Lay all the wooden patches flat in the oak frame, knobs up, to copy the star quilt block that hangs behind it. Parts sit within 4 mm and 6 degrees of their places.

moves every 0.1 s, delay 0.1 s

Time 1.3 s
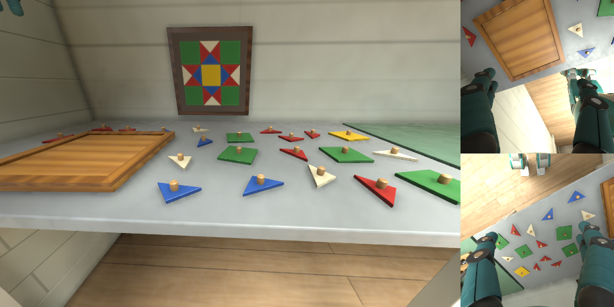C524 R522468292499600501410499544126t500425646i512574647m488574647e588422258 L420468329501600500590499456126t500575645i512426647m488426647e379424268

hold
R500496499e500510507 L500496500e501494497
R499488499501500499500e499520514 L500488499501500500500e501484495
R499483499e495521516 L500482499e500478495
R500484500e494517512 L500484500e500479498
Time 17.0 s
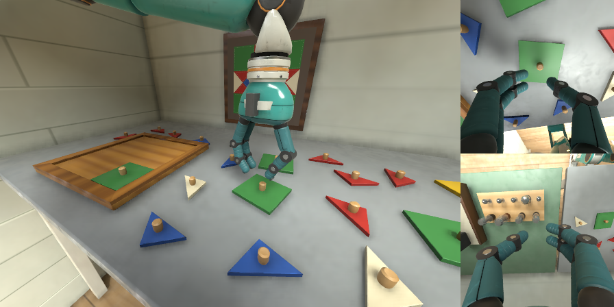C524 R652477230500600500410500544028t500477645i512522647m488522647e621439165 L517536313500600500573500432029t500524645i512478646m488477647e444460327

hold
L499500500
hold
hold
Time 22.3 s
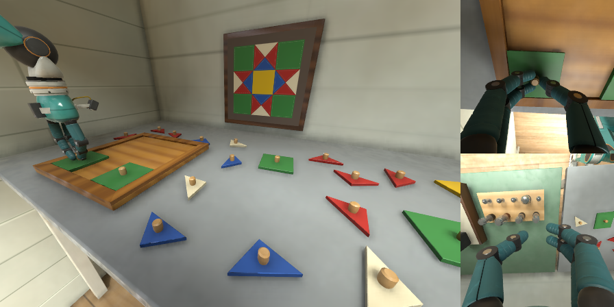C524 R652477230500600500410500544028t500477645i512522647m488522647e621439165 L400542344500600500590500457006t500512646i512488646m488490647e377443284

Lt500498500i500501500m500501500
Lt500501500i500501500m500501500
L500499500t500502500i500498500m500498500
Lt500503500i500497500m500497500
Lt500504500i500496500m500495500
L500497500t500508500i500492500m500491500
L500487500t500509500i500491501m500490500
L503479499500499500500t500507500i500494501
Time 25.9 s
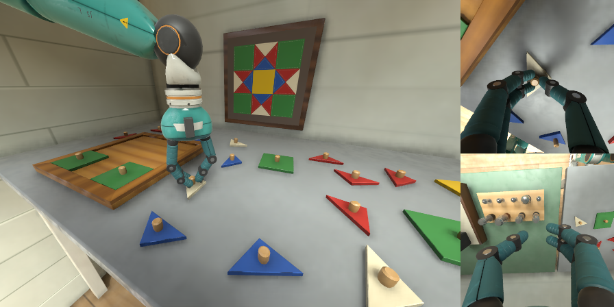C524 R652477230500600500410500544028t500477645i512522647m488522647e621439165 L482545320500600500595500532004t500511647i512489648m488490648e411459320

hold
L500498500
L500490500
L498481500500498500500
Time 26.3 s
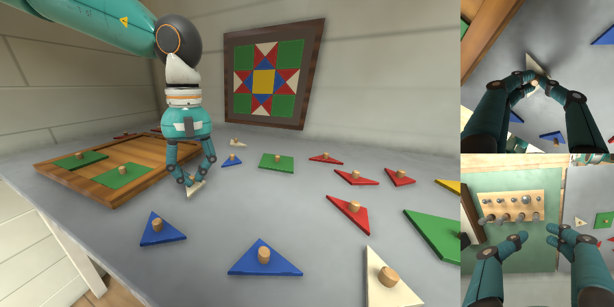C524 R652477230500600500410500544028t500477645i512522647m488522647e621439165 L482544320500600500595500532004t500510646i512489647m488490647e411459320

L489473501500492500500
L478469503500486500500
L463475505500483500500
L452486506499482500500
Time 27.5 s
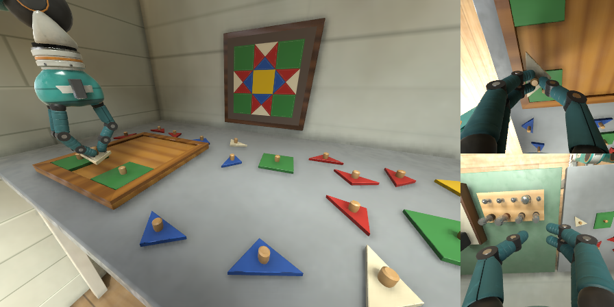C524 R652477230500600500410500544028t500477645i512522647m488522647e621439165 L423532328501600500549500587004t500510646i512489647m488490647e375440280

L479507503500490501500e496501493
hold
hold
hold
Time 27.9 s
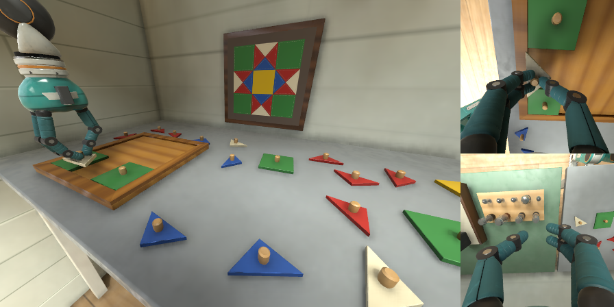C524 R652477230500600500410500544028t500477645i512522647m488522647e621439165 L417534329500600500541500591004t500510646i512489647m488490647e374440278

hold
hold
L500509501500501500500
L499518502500503500500
L499518502
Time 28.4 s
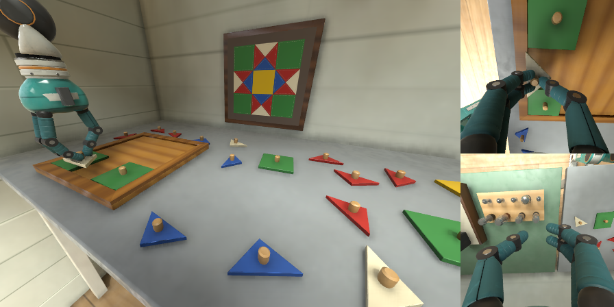C524 R652477230500600500410500544028t500477645i512522647m488522647e621439165 L418537329500600500543500590004t500510646i512489647m488490647e375441280

L500513500
L499508498
L499505498
hold
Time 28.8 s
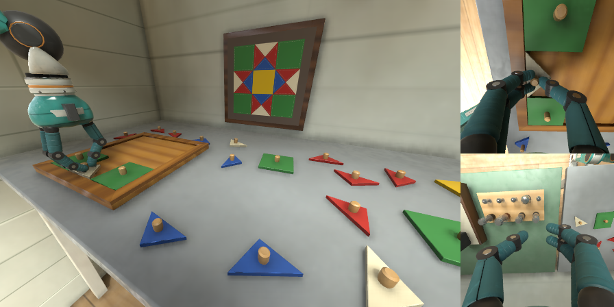C524 R652477230500600500410500544028t500477645i512522647m488522647e621439165 L417542329500600500544500590004t500510646i512489647m488490647e376442282

hold
hold
L500499500t500498499i500501500m500501500
Lt500501500i500501500m500501500
L500499500t500502500i500498500m500498500
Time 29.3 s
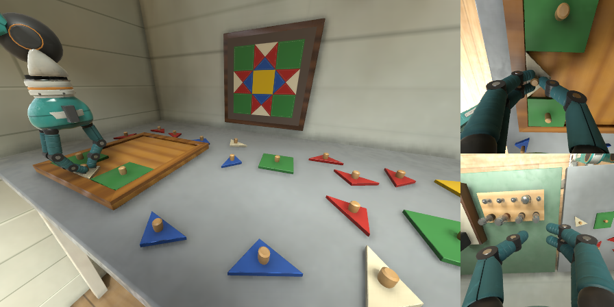C524 R652477230500600500410500544028t500477645i512522647m488522647e621439165 L417542329500600500544500590005t500510646i512488647m488490647e376442282

Lt500503500i500497500m500497500
L500499500t500504500i500496500m500496500
L500496500t500508500i500492500m500492500
L500487500t500510500i500491500m500490500
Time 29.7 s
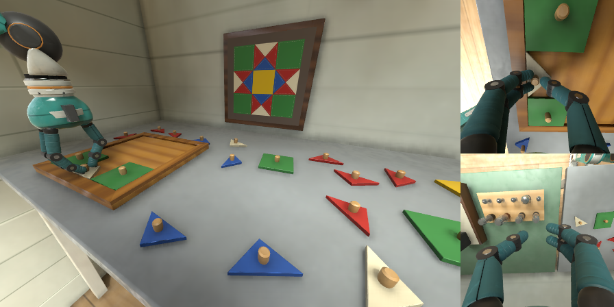C524 R652477230500600500410500544028t500477645i512522647m488522647e621439165 L417542329500600500544500590012t500515646i512485647m488486647e375442281

L503480499500501499500i500494500
L518481495500507500500
L535486490500514500500
L549493486500517500500
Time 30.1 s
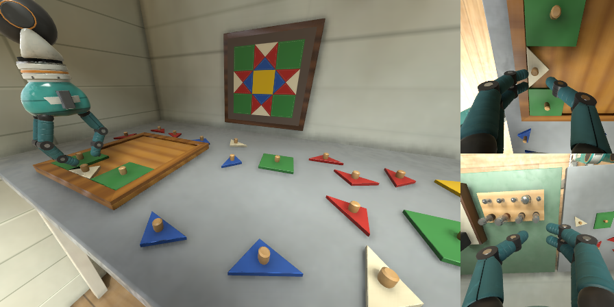C524 R652477230500600500410500544028t500477645i512522647m488522647e621439165 L423534327500600500550500586028t500523646i512478647m488478647e376441281

L557498483500517500500
L560500481499517500500
L562500478499517500500
L562501477500517500500e535514546
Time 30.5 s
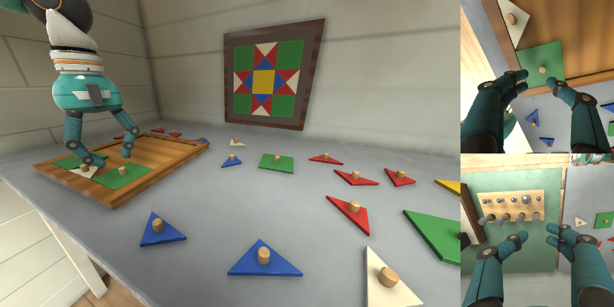C524 R652477230500600500410500544028t500477645i512522647m488522647e621439165 L447533319500600500571500570029t500524646i512478647m488477647e384447297

L562501475500518500500
L562500474500517500500
L560500473500517499500
L561500471499517499500e565513536
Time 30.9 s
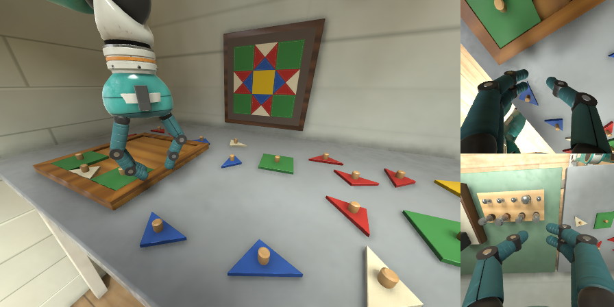C524 R652477230500600500410500544028t500477645i512522647m488522647e621439165 L474533308499600500587500550029t500524646i512478647m488477647e406454317

L559500470499517499500e570510529
L559500468500518500500e574510523
L558500466500518500500e576511515
L558499466500517499500e575508506
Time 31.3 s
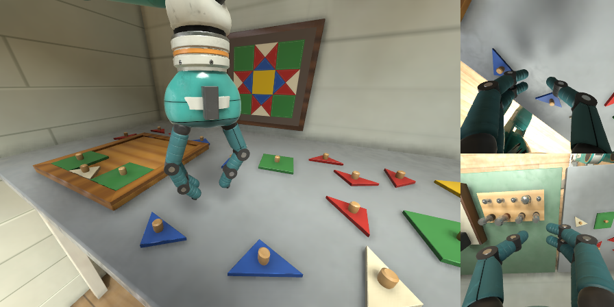C524 R652477230500600500410500544028t500477645i512522647m488522647e621439165 L500533295499600500597501525029t500524646i512478647m488477647e438458327

L557501464500517499500e574508498
L555500463500517499500e570506491
R500500500 L555500462500517499500e569505484
L554500461499517500500
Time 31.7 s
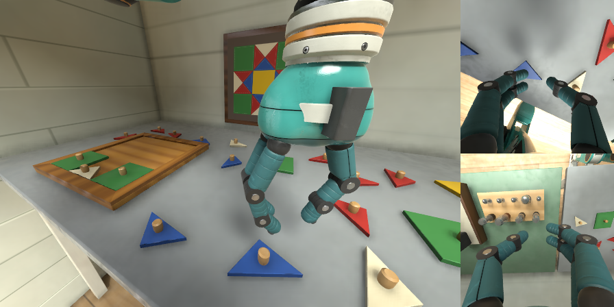C524 R652477230500600500410500544028t500477645i512522647m488522647e621439165 L524533279500600500600500499029t500524646i512478647m488477647e470461323

L553499460500518499500
L550500460500518499500
L546502461500517499500
L539506467500517499500
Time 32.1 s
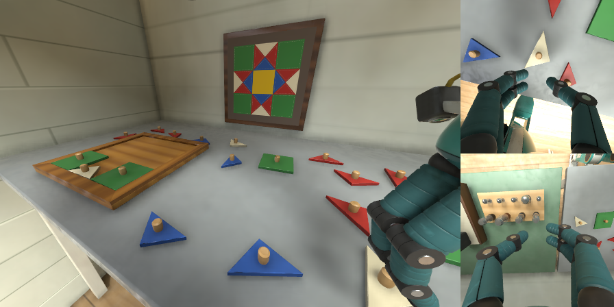C524 R652477230500600500410500544028t500477645i512522647m488522647e621439165 L547533261499600500596501473029t500524646i512478647m488477647e495463310

L530509474500516499500
L517507485500510499500
hold
hold
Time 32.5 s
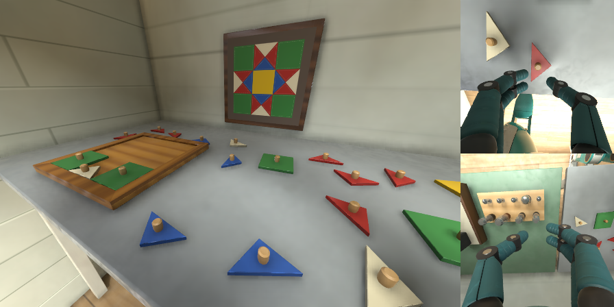C524 R652477230500600500410500544028t500477645i512522647m488522647e621439165 L557536252500600500590500456029t500524646i512478647m488477647e503465303

hold
L503512505t500494500i500505500m500505500
L506523509i500506500m500506500
L504523507t500494500i500506500m500506500
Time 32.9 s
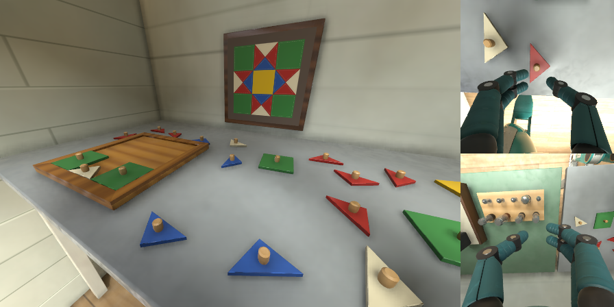C524 R652477230500600500410500544028t500477645i512522647m488522647e621439165 L558539253500600500590500456024t500521646i512480647m488479647e503468303

L501517503t500494500i500506500m500506500
L500510501t500494500i500506500m500506500
Lt500494499i500506499m500506499
L500500500t500494499i500506499m500506499
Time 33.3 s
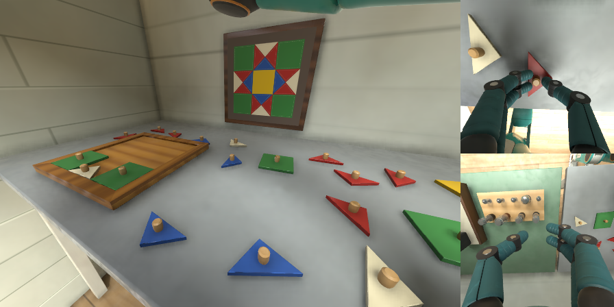C524 R652477230500600500410500544028t500477645i512522647m488522647e621439165 L559546255500600500590500456010t500513646i512487647m488487647e503471303

Lt500494500i500506500m500506500
Lt500499500i500501500m500501500
Lt500497498i500502499m500502499
Lm500502498
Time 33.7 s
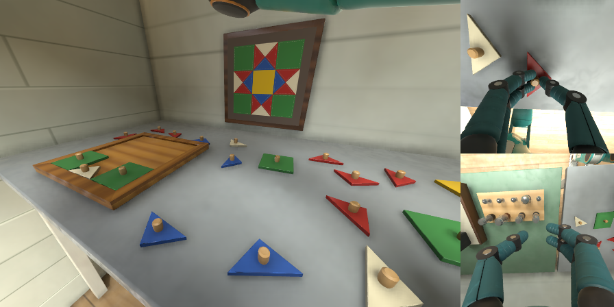C524 R652477230500600500410500544028t500477645i512522647m488522647e621439165 L559545255501600500590500456005t500511646i512490647m488489647e503471303

L500499500
L500490500
L499480501
L491472507
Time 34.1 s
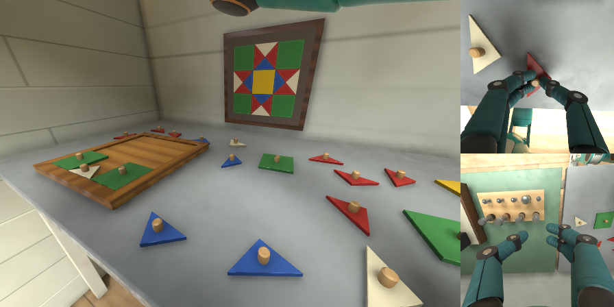C524 R652477230500600500410500544028t500477645i512522647m488522647e621439165 L559543255501600500590500456004t500511645i512490647m488489646e502468303

L481469514
L468475523
L457486530
L451495535e450491532
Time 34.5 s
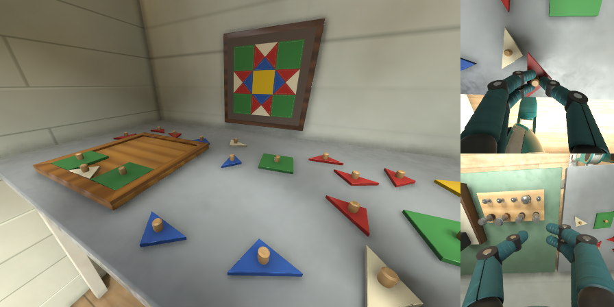C524 R652477230500600500410500544028t500477645i512522647m488522647e621439165 L548531262501600500590499456004t500511645i512490647m488489646e489462314

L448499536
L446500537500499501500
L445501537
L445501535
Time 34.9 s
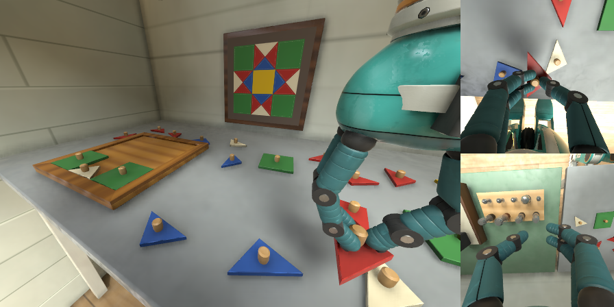C524 R652477230500600500410500544028t500477645i512522647m488522647e621439165 L526530278501600500590499457004t500511645i512490647m488489646e463459325

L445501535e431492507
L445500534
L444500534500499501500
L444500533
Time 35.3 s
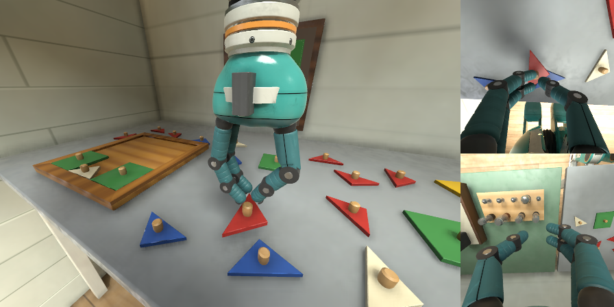C524 R652477230500600500410500544028t500477645i512522647m488522647e621439165 L502531294501600500590499457001t500509644i512491646m488491646e431457326

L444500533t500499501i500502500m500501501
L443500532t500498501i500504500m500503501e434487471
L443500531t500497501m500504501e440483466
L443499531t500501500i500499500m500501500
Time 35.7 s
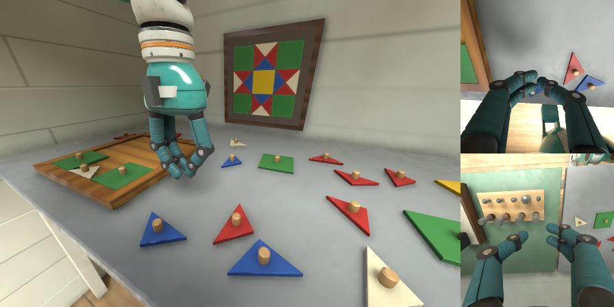C524 R652476230500600500410500544028t500477645i512522647m488522647e621439165 L477530308501600500591499457000t500507645i512494646m488492647e401450314

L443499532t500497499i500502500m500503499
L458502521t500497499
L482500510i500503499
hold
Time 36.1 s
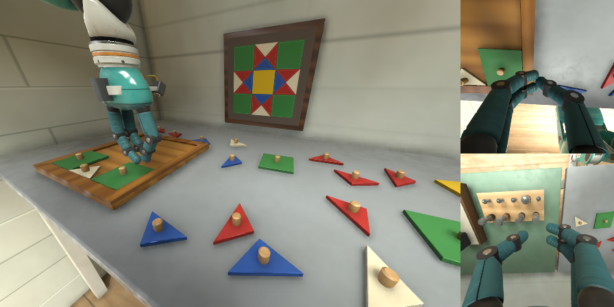C524 R652477230500600500410500544028t500477645i512522647m488522647e621439165 L457531319501600500591499458000t500505645i512495647m488495646e388447301

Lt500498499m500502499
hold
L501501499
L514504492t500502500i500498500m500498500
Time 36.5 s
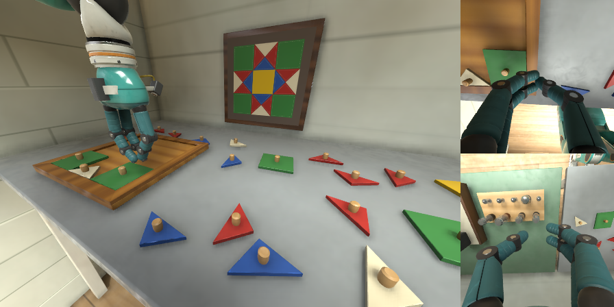C524 R652477230500600500410500544028t500477645i512522647m488522647e621439165 L457531319500600500591500458000t500505645i512495646m488495646e388447301

L529507482500501500500t500511501i500489501m500489501
L541506476t500516500i500486500m500486500
L546502473500501500500t500516500i500485500m500485500
L547500472e548511532
